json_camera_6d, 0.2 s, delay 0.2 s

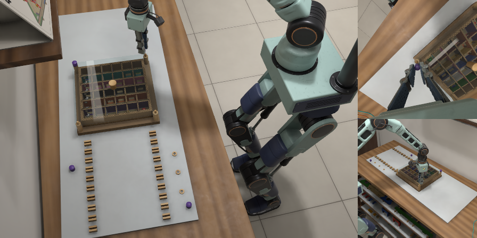R -134 -270 1515, -1 55 83, -30 80 -53, 17. Base. Camera 1231, 0 -55 -83
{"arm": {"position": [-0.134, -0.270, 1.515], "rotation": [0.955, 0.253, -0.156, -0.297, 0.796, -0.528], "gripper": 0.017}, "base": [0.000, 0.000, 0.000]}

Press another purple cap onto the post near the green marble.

{"arm": {"position": [-0.126, -0.266, 1.518], "rotation": [0.955, 0.253, -0.156, -0.297, 0.796, -0.528], "gripper": 0.000}, "base": [0.000, 0.000, 0.000]}
